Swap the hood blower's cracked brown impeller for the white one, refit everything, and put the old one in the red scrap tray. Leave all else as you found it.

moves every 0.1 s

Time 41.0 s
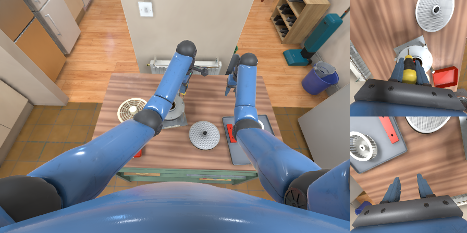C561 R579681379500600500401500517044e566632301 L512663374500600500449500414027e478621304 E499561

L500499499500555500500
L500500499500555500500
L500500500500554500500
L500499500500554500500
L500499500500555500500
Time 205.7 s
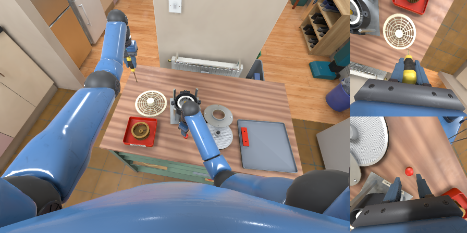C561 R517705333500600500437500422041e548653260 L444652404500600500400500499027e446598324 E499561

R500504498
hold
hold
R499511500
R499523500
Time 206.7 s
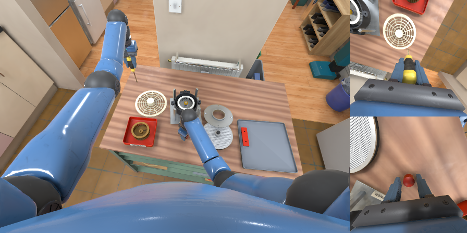C561 R517721333500600500437500422041e548653260 L444652404500600500400500499027e446598324 E499561

hold
hold
R500499499500499500460
hold
hold
hold
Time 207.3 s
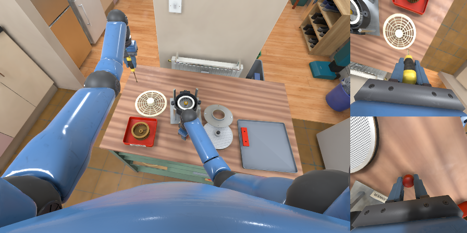C561 R517721333500600500438500422029e548653260 L444652404500600500400500499027e446598324 E499561

hold
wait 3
R500486500
R500470502500498500500
R501459506500496500500
R501454511500495500500
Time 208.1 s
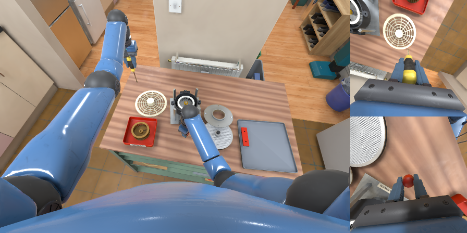C561 R517709334500600500440500420028e548653260 L444652404500600500400500499027e446598324 E499561

R500455520500494500500
R500460528500494500500
R500467536500494500500
R500473542500494500500
R500482546500494500500
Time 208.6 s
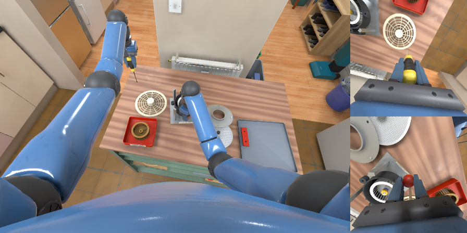C561 R517690349500600500449500414028e543647277 L444652404500600500400500499027e446598324 E499561

R500490549500494500500
R501500549501494500500
R501509546501494500500
R500514534501495500500
R500514522501497500500
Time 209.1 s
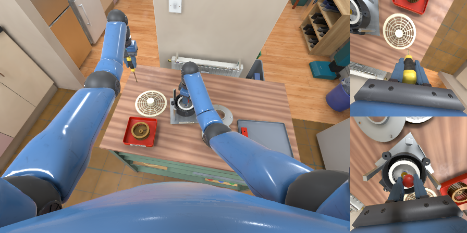C561 R517690376500600499460499408028e539633299 L444652404500600500400500499027e446598324 E499561

R500510510
R500503502
hold
hold
hold
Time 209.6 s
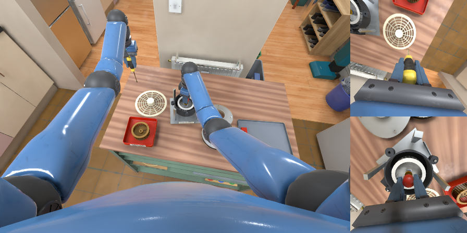C561 R517692379500600500461500408028e539631301 L444652404500600500400500499027e446598324 E499561

hold
R500506499
R501512499
R501513499
R500510499
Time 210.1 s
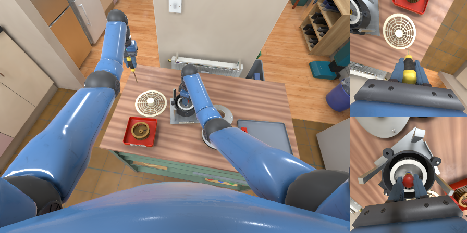C561 R518696378500600500461500408028e539631301 L444652404500600500400500499027e446598324 E499561

R500506499
hold
hold
R500501499500521499500
R500501499500542500500
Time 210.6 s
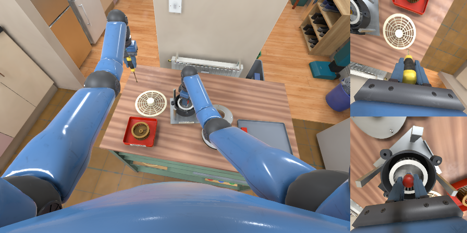C561 R518698378500600500450500414028e539631302 L444652404500600500400500499027e446598324 E499561

R500501499500549500500
R500501499500550500500
R500501499500550500500
R500501499499550500500
R500501499500551500500
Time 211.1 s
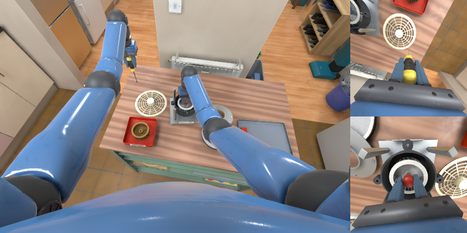C561 R518698378500600500402500480028e539631302 L444652404500600500400500499027e446598324 E499561

R500502499500551500500
R499501499499550500500
R499501499499550500500
R499501499500550500500
R499501499500550500500
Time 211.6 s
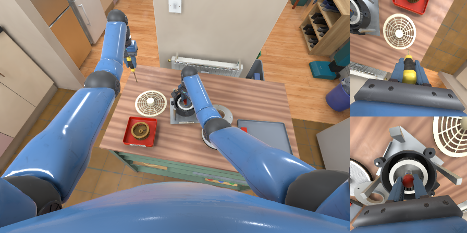C561 R518698379500600500427500568028e539631302 L444652404500600500400500499027e446598324 E499561

R499501499499551500500
R499502499500551500500
R499502499500550500500
R499502499500550501500
R499501500500550501500
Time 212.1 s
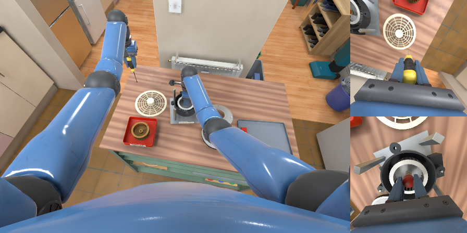C561 R518698378500600500513500599028e539631302 L444652404500600500400500499027e446598324 E499561

R499501500500550500500
R499501500500550500500
R499502500500547501510
R499502500500531501500
R499502500500513500500
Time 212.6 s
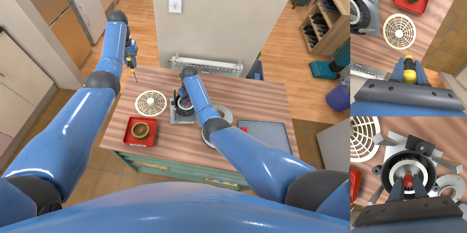C561 R518698378500600500587500550028e539631302 L444652404500600500400500499027e446598324 E499561

R499502500500504500500
hold
R500499500
hold
hold
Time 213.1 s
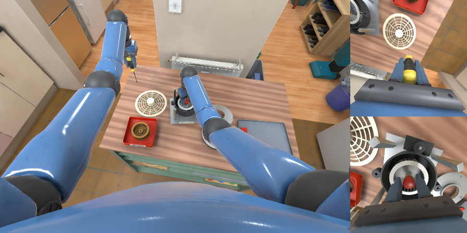C561 R518698378500600500588500547038e539631301 L444652404500600500400500499027e446598324 E499561

hold
hold
hold
R500500500500477500500
R500500500500454500500
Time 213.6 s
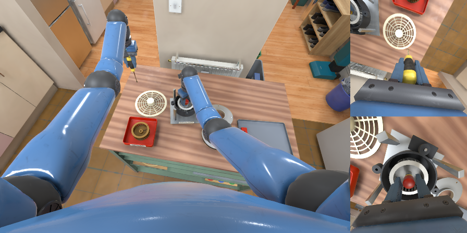C561 R518699378500600500575500567038e539631301 L444652404500600500400500499027e446598324 E499561

R500499500500447500500
R500499500500447500500
R500499499500446500500
R500500499500446500500
R500500500500446500500
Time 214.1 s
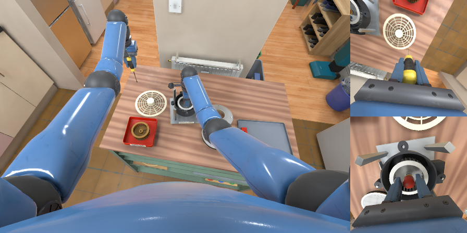C561 R518698378500600500492500600038e539631301 L444652404500600500400500499027e446598324 E499561

R500500500500446500500
R500499500500447500500
R500499499499447500500
R500499499500446500500
R500500500500446500500
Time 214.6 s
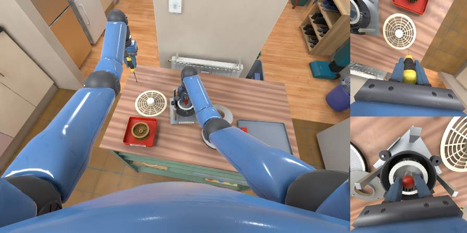C561 R518698378500600500407500535038e539631301 L444652404500600500400500499027e446598324 E499561

R500500500500446500500
R500499500500446500500
R500500499500447500500
R500500499500447500500
R500500500500446500500
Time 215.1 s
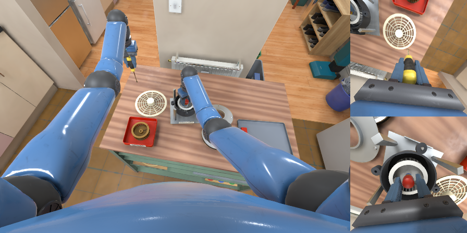C561 R517699378500600500421500439038e539631301 L444652404500600500400500499027e446598324 E499561

R500499500500446500500
R500499500500446500500
R500500499500446500500
R500500499500446500500
R500499500500446500500
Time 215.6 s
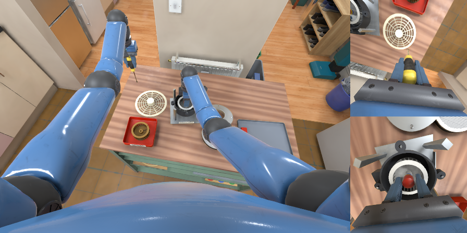C561 R517699378500600500513500401038e539631302 L444652404500600500400500499027e446598324 E499561

R500499500500447500500
R500500500500447500500
R500500499500446500500
R500499500500446500462
R500500500500446501500
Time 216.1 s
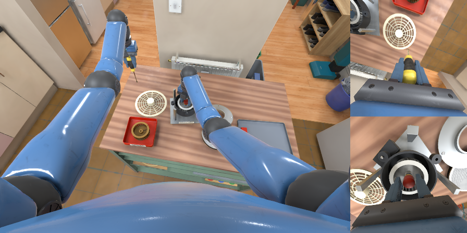C561 R517698378500600500591499459038e539630302 L444652404500600500400500499027e446598324 E499561

R500500500500450501500
R501499499501469500500
hold
R500499499500499500500
hold
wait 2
